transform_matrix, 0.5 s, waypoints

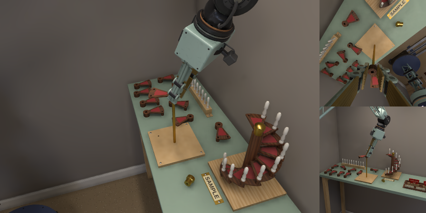R 875 -89 249, -25 33 -91, -80 -60 0, 27. Base. Camera 696 -617 652, 17 76 -63, 96 -27 -7
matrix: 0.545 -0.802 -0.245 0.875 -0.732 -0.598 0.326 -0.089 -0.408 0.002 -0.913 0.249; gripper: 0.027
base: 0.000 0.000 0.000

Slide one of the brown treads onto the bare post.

matrix: 0.546 -0.802 -0.243 0.874 -0.733 -0.597 0.325 -0.089 -0.406 0.000 -0.914 0.118; gripper: 0.000
